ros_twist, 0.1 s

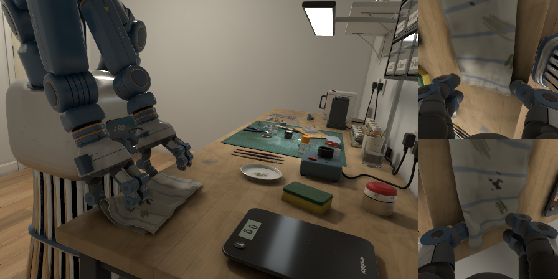R 416 -317 33, 48 2 -88, 88 3 48, 43, tips 0 -31 114, 15 34 117, -15 34 117. L 398 -126 39, 47 2 -88, -88 -5 -47, 72, tips 0 44 113, 15 -51 118, -15 -52 118. Camera 739 -691 287, -37 90 -25, 91 40 8

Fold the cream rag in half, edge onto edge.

right_twist: {linear: {x: 0.000, y: 0.000, z: 0.000}, angular: {x: 0.00, y: 0.00, z: 0.00}}
right_gripper: {position: 0.060}
right_thumb: {thumb_x: 0.000, thumb_y: -0.015, thumb_z: 0.001}
right_index: {index_x: 0.000, index_y: 0.000, index_z: 0.000}
right_middle: {middle_x: 0.000, middle_y: 0.000, middle_z: 0.000}
left_twist: {linear: {x: 0.000, y: 0.000, z: 0.000}, angular: {x: 0.00, y: 0.00, z: 0.00}}
left_gripper: {position: 0.100}
left_thumb: {thumb_x: 0.000, thumb_y: 0.021, thumb_z: -0.004}
left_index: {index_x: 0.000, index_y: 0.000, index_z: 0.000}
left_middle: {middle_x: 0.000, middle_y: 0.000, middle_z: 0.000}
